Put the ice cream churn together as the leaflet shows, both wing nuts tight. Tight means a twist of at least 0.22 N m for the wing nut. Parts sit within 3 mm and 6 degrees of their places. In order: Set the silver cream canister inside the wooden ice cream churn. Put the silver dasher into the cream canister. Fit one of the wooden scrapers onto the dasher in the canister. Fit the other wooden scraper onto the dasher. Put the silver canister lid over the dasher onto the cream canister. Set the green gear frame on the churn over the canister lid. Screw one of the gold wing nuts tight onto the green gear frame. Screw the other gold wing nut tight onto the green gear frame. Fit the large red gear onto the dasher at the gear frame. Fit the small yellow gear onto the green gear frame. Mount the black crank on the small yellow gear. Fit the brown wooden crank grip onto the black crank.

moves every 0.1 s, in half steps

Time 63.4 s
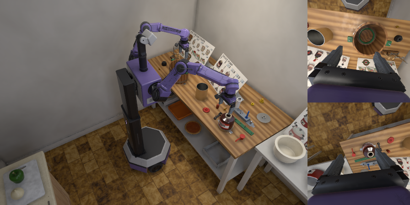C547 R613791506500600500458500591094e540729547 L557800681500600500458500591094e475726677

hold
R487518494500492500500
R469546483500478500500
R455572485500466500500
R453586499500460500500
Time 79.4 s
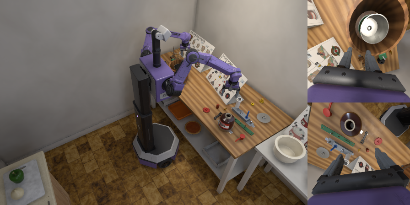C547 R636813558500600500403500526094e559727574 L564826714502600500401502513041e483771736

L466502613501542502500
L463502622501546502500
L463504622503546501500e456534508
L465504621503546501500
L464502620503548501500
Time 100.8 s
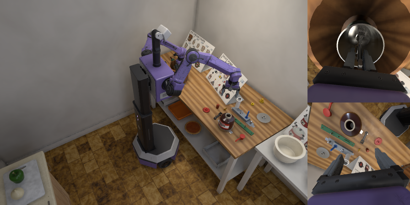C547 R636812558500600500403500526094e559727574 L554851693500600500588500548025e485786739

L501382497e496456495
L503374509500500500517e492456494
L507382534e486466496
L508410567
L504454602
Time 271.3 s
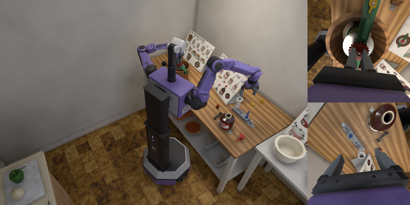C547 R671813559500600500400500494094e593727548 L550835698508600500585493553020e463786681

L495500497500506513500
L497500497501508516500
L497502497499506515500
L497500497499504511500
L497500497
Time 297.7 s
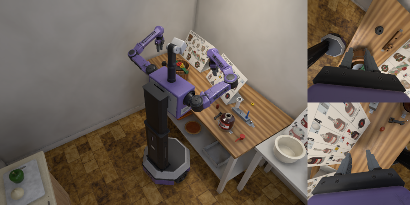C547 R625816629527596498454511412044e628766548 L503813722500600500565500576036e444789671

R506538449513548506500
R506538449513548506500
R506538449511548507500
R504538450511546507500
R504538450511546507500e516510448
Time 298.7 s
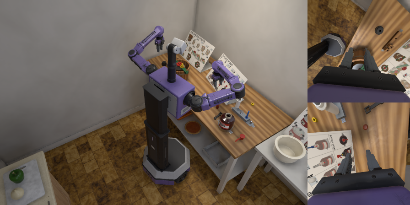C547 R628832608518598499408516464044e636770527 L503813722500600500565500576036e444789671

R504538450508546506500
R506538449507546508500
R506536449506548506500e504516450
R506536449506548506500
R504538450506548506500
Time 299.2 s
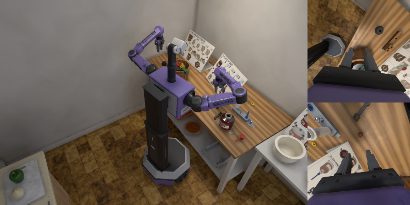C547 R629840597513599499401513498044e637772516 L503813722500600500565500576036e444789671

R506538449504548507500
R504538450504548507500
R506538449504548507500
R506538448504548507500e496524449
R506536449504546507500
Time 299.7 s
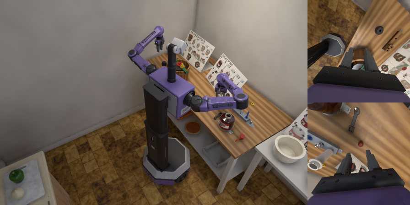C547 R631848587508600500406507533044e636775505 L503813722500600500565500576036e444789671

R506536448503546508500
R506536449503548508500
R506538449503548508500
R504538450502548506500
R504538450502548506500
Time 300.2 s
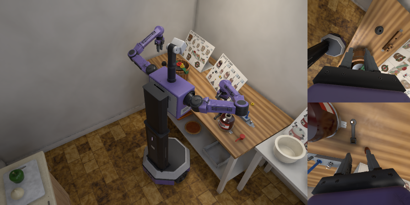C547 R632856576502600500422502563044e634780495 L503813722500600500565500576036e444789671

R505534452500546506500
R504524467499532504500
R503512482
hold
hold
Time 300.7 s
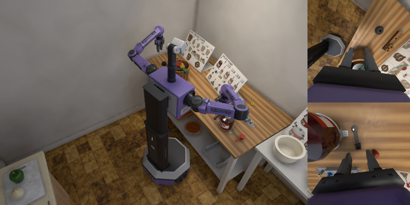C547 R633861570500600500438500578044e632782489 L503813722500600500565500576036e444789671

R500500500500500500500
hold
hold
R504542499e504520507
R506582498
R505606496
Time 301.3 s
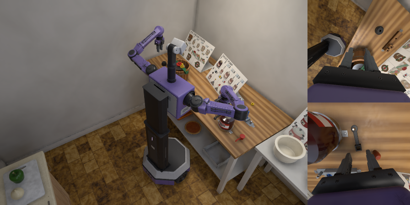C547 R633866569499600500438500578044e633784490 L503813722500600500565500576036e444789671

R504600499
R501576497502500499500
R499552498
R497528499
hold
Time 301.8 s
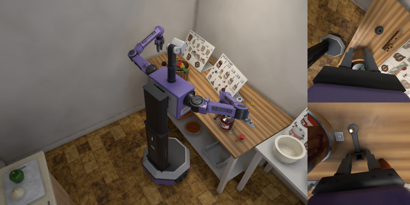C547 R634882569499600500438500578044e635788494 L503813722500600500565500576036e444789671

R500504500
R501500502500500500460
R500500500500500500460
R500500500500500500471
hold
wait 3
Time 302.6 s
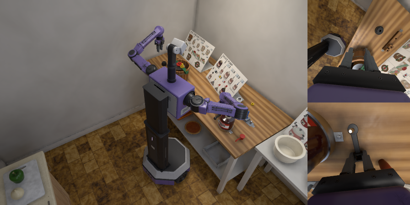C547 R634882569499600500438500578025e635788495 L503813722500600500565500576036e444789671

hold
R500458500
R500418500
R502384499e484472463
R500376500e484472465
R500374500e485470473
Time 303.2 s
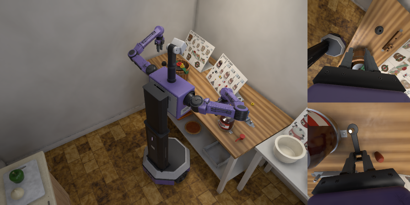C547 R634867569500600501438499578025e633785489 L503813722500600500565500576036e444789671

R500374500e486470477
R500374500
R500372500
R500372500
R500374500
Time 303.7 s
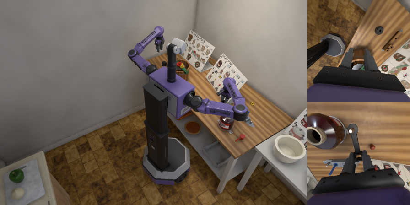C547 R634840569500600501438499578025e630778485 L503813722500600500565500576036e444789671

R502374499
R502380499e493464504
R500414500
R500452500
hold
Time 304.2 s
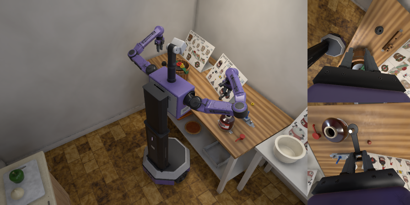C547 R634819569500600500438500578025e628772485 L503813722500600500565500576036e444789671

R500496500
hold
hold
B500500503
B500500513
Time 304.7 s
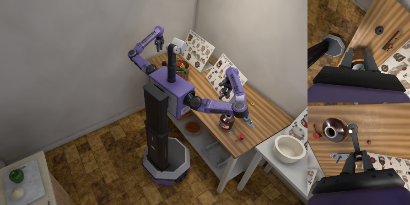C547 R634819570500600500437500578025e629771486 L503813722500600500564500577036e444789671

B500500529
L496500501 B500500544
R497498503 B500500556
L494500500 B500500565
L496500499 B500500573
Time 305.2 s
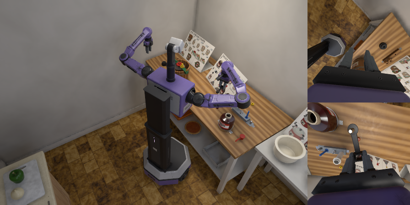C547 R629819592500600500424500565025e638771505 L472813717500600500549500587036e426789659

B500500576
R500500500 B500500576
B500500572
B500500566
B500500557
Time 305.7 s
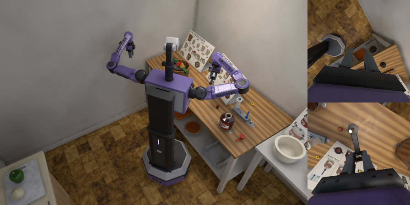C547 R615819620500600500410500543025e647771540 L431813701500600500525500597036e402789632

B500500545
B500500531
L504498501 B500500515
R503500497 L507500502
hold
